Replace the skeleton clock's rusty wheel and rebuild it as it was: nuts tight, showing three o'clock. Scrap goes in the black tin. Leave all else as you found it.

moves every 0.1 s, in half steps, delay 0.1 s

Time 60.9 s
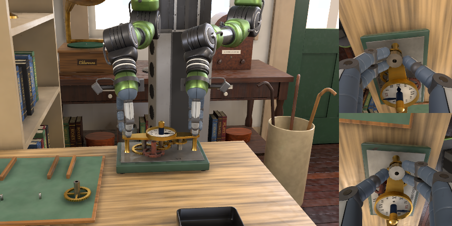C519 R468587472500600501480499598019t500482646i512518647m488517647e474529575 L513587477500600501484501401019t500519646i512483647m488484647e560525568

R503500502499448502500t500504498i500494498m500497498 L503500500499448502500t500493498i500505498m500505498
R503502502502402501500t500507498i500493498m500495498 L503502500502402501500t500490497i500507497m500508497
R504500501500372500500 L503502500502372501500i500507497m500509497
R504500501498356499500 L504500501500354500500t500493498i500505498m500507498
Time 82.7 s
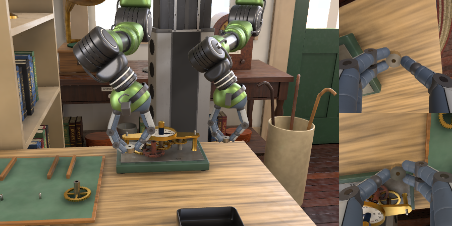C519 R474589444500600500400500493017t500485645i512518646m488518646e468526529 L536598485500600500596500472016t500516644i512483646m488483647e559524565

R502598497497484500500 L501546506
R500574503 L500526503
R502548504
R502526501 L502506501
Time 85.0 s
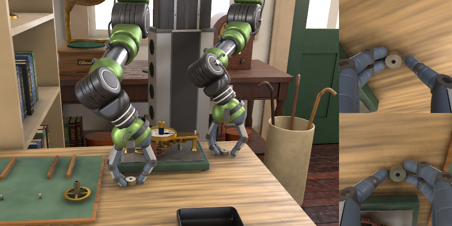C519 R474607442500600500401500484026t500478645i512521647m488521646e467522520 L536607485500600499596500471028t500523646i512479647m488478647e558522562

Lm500500499
R500488503 L500488503
R500464503t500497500i500503500m500501500 L500462503t500501500
R500428503t500490500i500511500m500510501 L499422502m500500501
R500396503t500483500i500518500m500519501 L498388503500502500500t500499500i500501500m500499501
R499376504500504500500t500477500i500524500m500525501 L490368500500508500500t500496500i500503500m500504501
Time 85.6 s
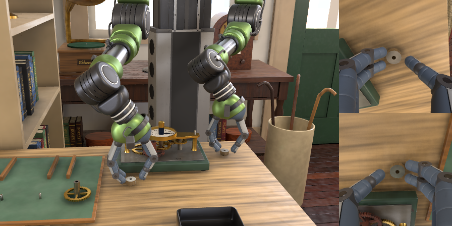C519 R474603442500600500401500484034t500473645i512525647m488523646e467523522 L536602485500600500596500471028t500523646i512479647m488478646e559523564

R496366502500508500500t500476500i500524500m500526500 L480360500500516500500t500497499i500502499m500502499
R491366499500514500500 L465362494502526501500t500494498i500505499m500505499
R485364494500520500500 L453366491502534501500t500498500i500501500m500502500
R480366490500528500500 L442378488502542501500t500496499i500502499m500503499
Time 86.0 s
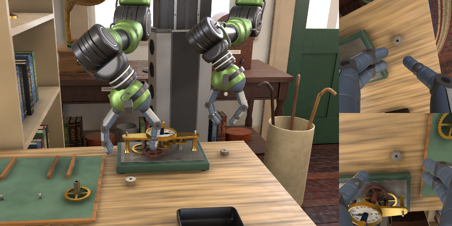C519 R473582442500600499401500487088t500447646i512552647m488552647e468524526 L534581485499600499594500465021t500519645i512481646m488481646e560524567

R474368489500536500500 L436392486500546500500t500502501i500499501m500499500
R472372487500540500500 L433406487500548500500t500501501m500500501
R470376486500544500500 L432414486500550500500t500502501i500499501m500500501
R469384485500544500500 L429420486502550501500
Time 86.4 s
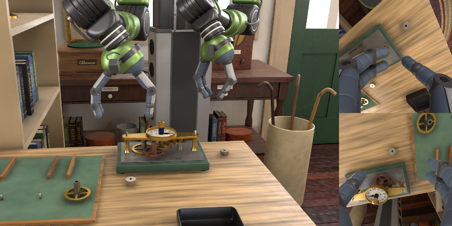C519 R469561440500600499400500504094t500444645i512554647m488555647e466524525 L524563482499600500583501444020t500519645i512482646m488482646e556522564

R469390485501544498500 L429424486502552501500
R474416489501538498500 L429426486502552501500
R481452492500528500500 L429426486502552501500
R490484497500518500500 L429426486502550501500
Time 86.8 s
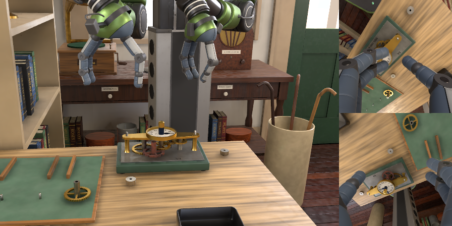C519 R464543437500600499404501528094t500444645i512555647m488555647e464522521 L512550480499600502564502423020t500519645i512482647m488482647e550519560

R496498499 L429424486500550503500
L430424484500550503500
L430424484499552502500
L438444487500546500500
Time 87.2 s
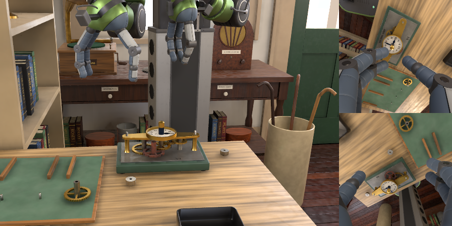C519 R463541436500600499406501535094t500444645i512555647m488555647e464522520 L501538477499600503540503408020t500519645i512482647m488482647e544515555

L450472491500536500500
L466494496502524501500
hold
hold
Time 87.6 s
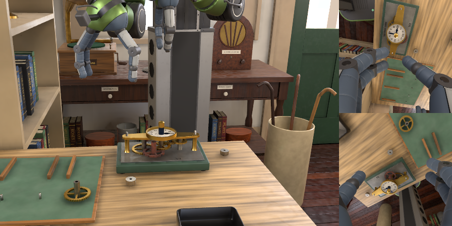C519 R463542436500600499406501535094t500444645i512555647m488555647e464522520 L492531474500600503519503402020t500519645i512482647m488482647e539511552

L500502503499502502500
hold
L500502503
hold
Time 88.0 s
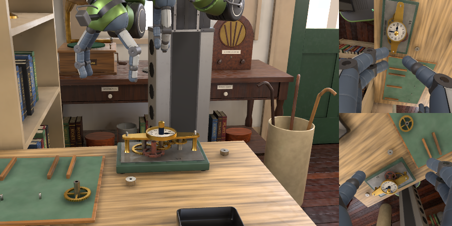C519 R463541436500600499406501535094t500444645i512555647m488555647e464522520 L491531474499600503516503401020t500519645i512482647m488482647e539510551

R500502503 L500502503
R500508503e499504494 L500508503e498504496
R502518504e499516494 L502520504e498516496
R502534504e499532494 L502534504e498530496
R502548504e499544494 L502550504e498544496
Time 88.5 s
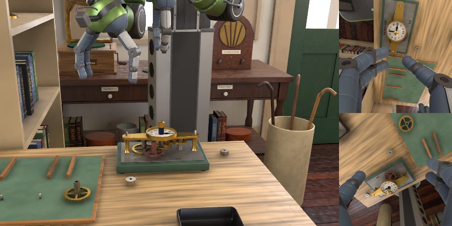C519 R463543436500600499406501535094t500444645i512555647m488555647e464523520 L491532474499600503516503401020t500519645i512482647m488482647e539511551

R500562503e500552497 L502562501e500552497
R500568503e501556498 L502568501e500556500
R500566503e500556497 L500566503e500556497
R500560503e501556496 L502560504e500556497
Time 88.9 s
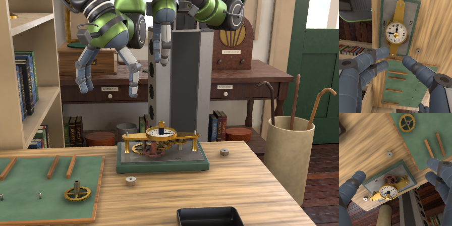C519 R463551436500600499406501535094t500444645i512555647m488555647e464531521 L491541474499600503516503401020t500519645i512482647m488482647e539519552

R502556504e499556494 L502558504e498554496
R503556502e499554494 L502556504e498554496
R503558502e499554494 L500558503e498554496
R502558501e499554494 L500558503e498554496
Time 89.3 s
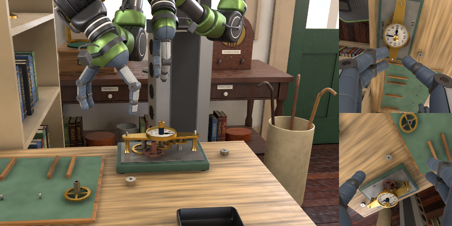C519 R463561436500600499406501535094t500444645i512555647m488555647e464540521 L491551474499600503516503401020t500519645i512482647m488482647e539529552

R500558503e499554494 L500558503e498554496
R500556503e499554494 L500556503e498554496
R500554503e499554494 L502556504e498554496
R500554503e499554494 L503556502e498554496
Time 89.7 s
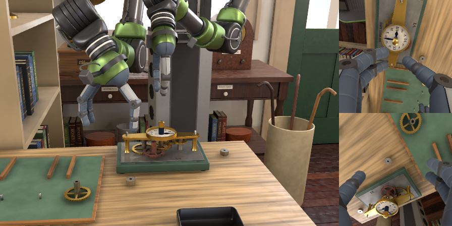C519 R463570436500600499406501535094t500444645i512555647m488555647e464549521 L491560474499600503516503401020t500519645i512482647m488482647e539538552

R500556503e499554494 L503556502e498554496
R502556504e499554494 L502556501e498554496
R502554504e499554494 L500554503e496552495
R502546504e499552492 L500548503e495550494
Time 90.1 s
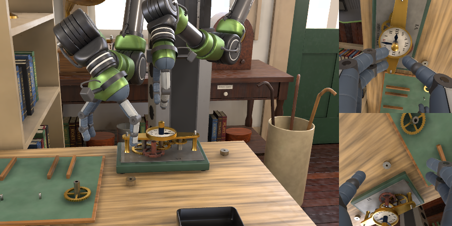C519 R463579436500600499406501535094t500444645i512555647m488555647e464558521 L491569474499600503516503401020t500519645i512482647m488482647e539547552

R502534501e499542492 L500534503e495540494
R502520501 L500520503
hold
hold
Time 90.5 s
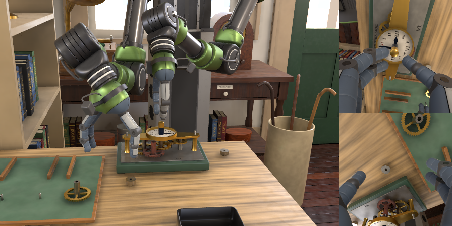C519 R463585436500600499406501535094t500444645i512555647m488555647e464565520 L491575474499600503516503401020t500519645i512482647m488482647e539554551

hold
L502522504
L499540504
L499548504
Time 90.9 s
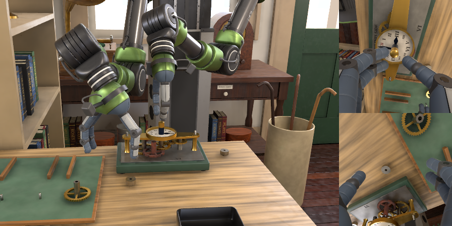C519 R463585436500600499406501535094t500444645i512555647m488555647e464565520 L491576474499600503516503401020t500519645i512482647m488482647e539554552

L499544504
L502528504
hold
hold
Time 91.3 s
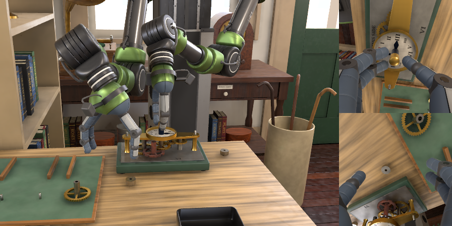C519 R463585436500600499406501535094t500444645i512555647m488555647e464565520 L491583475499600503516503401020t500519645i512482647m488482647e540556553

Lt500496500i500504500m500505500
L502502501t500495500i500505500
Lt500495500i500505500m500506500
Lt500495500i500505500m500506500
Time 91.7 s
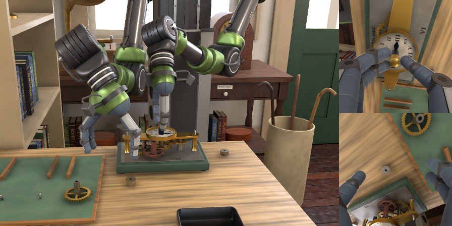C519 R463585436500600499406501535094t500444645i512555647m488555647e464565520 L491583475499600503516503401013t500515646i512485647m488486647e541556553

Lt500495500i500505500m500506500
Lt500500499i500505500m500501500
Lt500501500i500506500m500500499
Lt500493497i500504498m500507497
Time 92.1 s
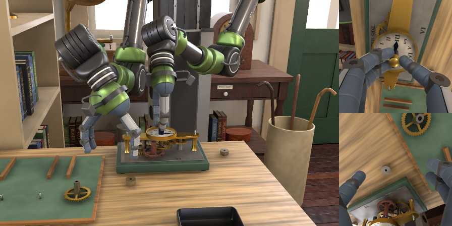C519 R463585436500600499406501535094t500444645i512555647m488555647e464565520 L491583475499600503516503401008t500514646i512490647m488488648e541556553

Lt500481492i500511494m500516493
Lt500477489i500514493m500519492
R500500503 L500500503
Lt500480490
hold
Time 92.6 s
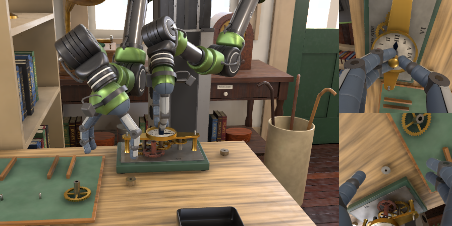C519 R463585436500600499406501535094t500444645i512555647m488555647e464566520 L491583474499600503516503401003t500511645i512492646m488490647e541556553

hold
L500496503t500476487i500516492m500521490
L500492503t500474485i500518491m500523489
L500488503t500473484i500519490m500524488
L499484504500500500500i500517491
L499482504i500514492m500525487
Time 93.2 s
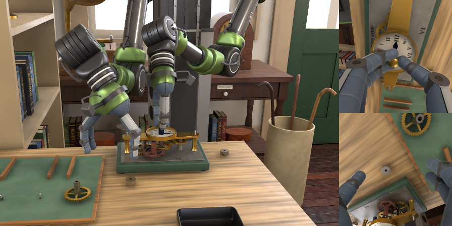C519 R463585436500600499406501535094t500444645i512555647m488555647e464566520 L491583474499600503516503401001t500511645i512496645m488490647e541556553

L499480504i500512494m500526486
L502488504t500478488i500509495
L502490501t500484492i500505498m500522489
hold
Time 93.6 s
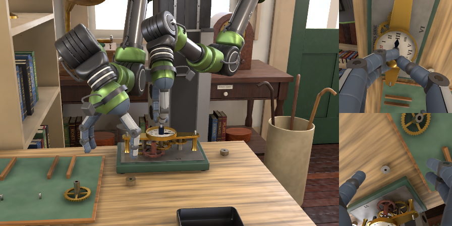C519 R463585436500600499406501535094t500444645i512555647m488555647e464566520 L491580475499600503516503401000t500509643i512497644m488488648e540555553

L502496501m500523489
hold
hold
hold
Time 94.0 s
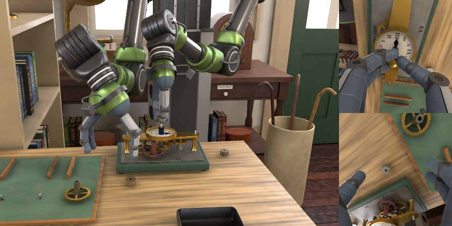C519 R463585436500600499406501535094t500444645i512555647m488555647e464565520 L491579474499600503516503401000t500509643i512496644m488488648e540555552

hold
R505476506 L517486500t500488496i500502500m500518492
R511454515502502501500 L540472496t500491497i500499501m500515493
R531444542502510501500 L577472489t500493498i500497501m500513494
R552452572502516501500 L610482483t500494498i500497501m500512495
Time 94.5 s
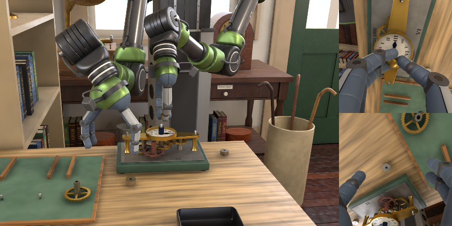C519 R464581437500600499407500536094t500444645i512555647m488555647e464565520 L494577474499600503516503401001t500510645i512495645m488488648e540555552

R571472597500522500500 L636494479t500495498i500497501m500511495
R581486610500524500500 L645500476t500496499i500496502
R585496615500526500500 L645516476t500497499m500510496
R584500617502526501500 L635534476m500509496
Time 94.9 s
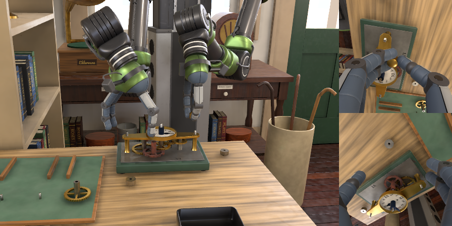C519 R474576451500600500411500546094t500444645i512555647m488555647e468569529 L514575470499600503516503401003t500511645i512494646m488488648e549559552

R582502615502526501500 L610570480
R578504610502526501500 L580602488t500497499i500496501m500509497
R562516589502520501500 L546628494
R543528563500514500500 L523636499
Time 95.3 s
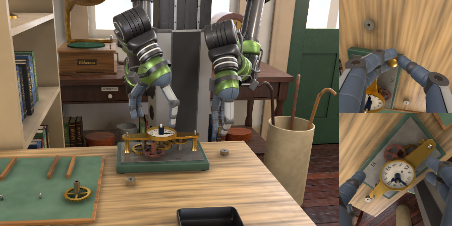C519 R487577469499600500419499559094t500444645i512555647m488555647e472573546 L531586467499600504516504401003t500511645i512494646m488487648e559563555

R524528535 L507620500
L502596501t500496498i500501500m500509496
L502560501t500495498i500504499
L500534503
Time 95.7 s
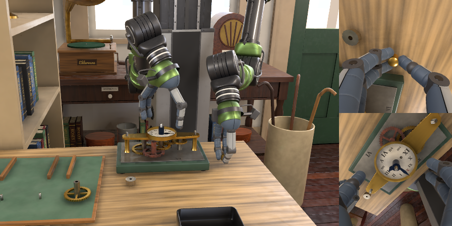C519 R491580475499600500422499562094t500444645i512555647m488555647e472574556 L533604467499600504516504401006t500512646i512489647m488490647e562566560

L500516503
L500508503
hold
Lt500496499i500502499m500505498
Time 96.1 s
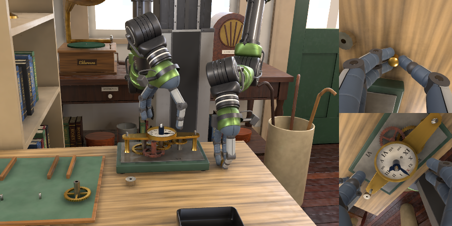C519 R491580475499600500422499562094t500444645i512555647m488555647e472574557 L533607467499600503516503401005t500512645i512490647m488490647e562566561

Lt500499500i500501500m500502500
Lt500501500i500499500m500499500
Lt500503500i500498500m500498500
Lt500504500i500497499m500497499
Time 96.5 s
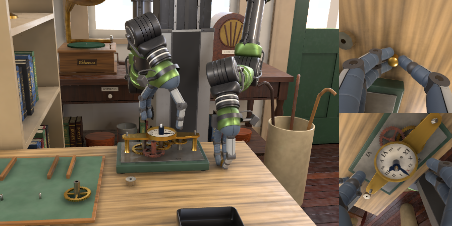C519 R491580475499600500422499562094t500444645i512555647m488555647e472574557 L533607467499600503516503401007t500512645i512489647m488488647e562566561

Lt500505501i500495500m500496500
Lt500508501i500492500m500493500
Lt500509501i500493500m500493500
Lt500509501i500497500m500496500
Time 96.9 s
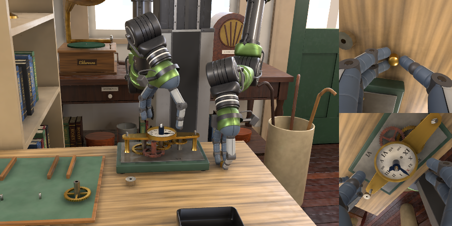C519 R491580475499600500422499562094t500444645i512555647m488555647e472574557 L533607467499600503516503401016t500516645i512483647m488483647e562566561

Lt500508501m500499500
Lt500507501i500501500m500501500
hold
hold
R502520501
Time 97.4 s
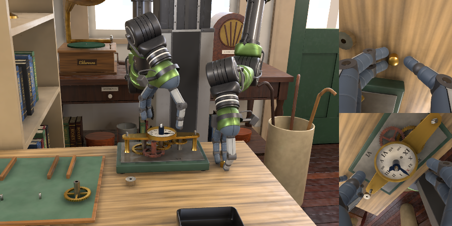C519 R491580475499600500422499562094t500444645i512555647m488555647e472574557 L533607467499600503516503401023t500522645i512481647m488481647e562566561

R500538500500502500500 Lt500503502
R499548502
R499546502 Lt500502502
R500532503500500500500
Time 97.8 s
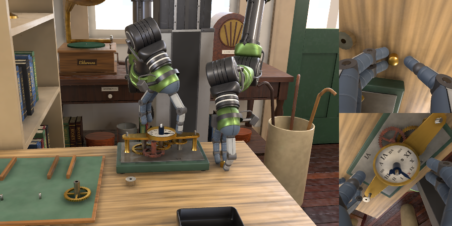C519 R491584475499600501422499563094t500444645i512555647m488555647e472574559 L533607467499600503516503401023t500522645i512481647m488482647e562566561

Lt500502501
hold
Rt500505500i500496500m500496500 Lt500501501
Ri500495500m500495500
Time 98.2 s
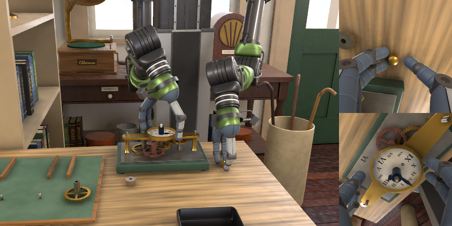C519 R491588475499600501422499563094t500444645i512555647m488555647e472574561 L533607467499600503516503401023t500521646i512481647m488482647e562566561

Rt500505500m500495500
Rt500505500i500495500m500495500 Lt500501500
Rt500505500i500495500m500495500
Rt500505500i500495500m500495500
Rt500505500i500499500m500495500
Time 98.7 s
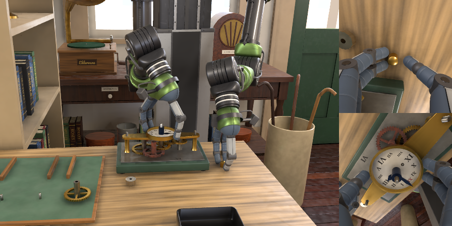C519 R491588475499600501422499563079t500452645i512548647m488548646e472574561 L533607466499600503516503401022t500521646i512481647m488482647e562566561

Rt500503500i500498500m500498500
Rt500506500i500495500m500496500
Rt500509500i500493500m500493500 Lt500500501
Lt500500501
R500492503t500509500i500492500m500492500 Lt500499500
R500482503
R502470501
R502462501
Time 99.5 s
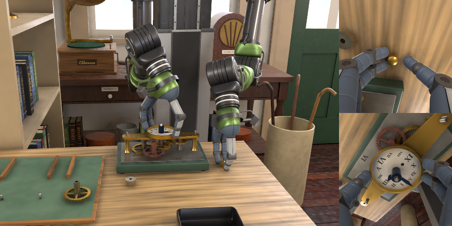C519 R491587475499600501422499562076t500454645i512547647m488547647e472574561 L533607466499600503516503401022t500520646i512481647m488482647e562566561

R502456501
R502458501
R500470503
hold
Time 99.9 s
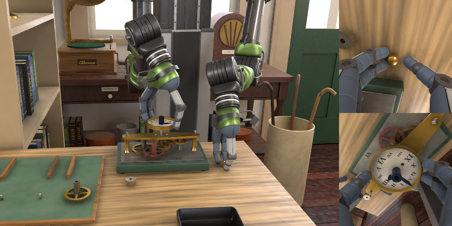C519 R491580475499600501422499563076t500454645i512547647m488547647e472574557 L533607466499600503516503401022t500520646i512481647m488482647e562566561

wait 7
R500502503
hold
Lt500499499
hold
hold
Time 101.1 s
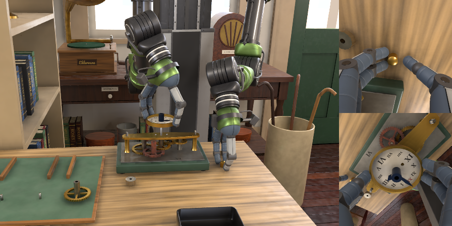C519 R491579475499600501422499563076t500454645i512547647m488547647e473574556 L533607466499600503516503401022t500520645i512481647m488482647e562566561

R498486489 Lt500499500
R495472472
R488472442
R483482417
